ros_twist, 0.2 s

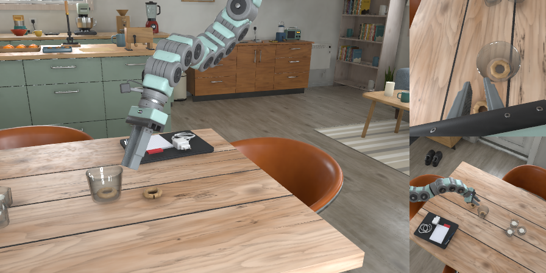R 634 -251 99, 47 -23 -85, -62 -77 -14, 25. Base. Camera 1442 75 471, -93 -16 -33, -17 99 1

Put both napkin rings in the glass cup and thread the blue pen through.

twist: {linear: {x: -0.047, y: 0.165, z: -0.084}, angular: {x: -0.45, y: -0.05, z: 0.31}}
gripper: {position: 0.027}
cmd_vel: {linear: {x: 0.000, y: 0.000}, angular: {z: 0.00}}
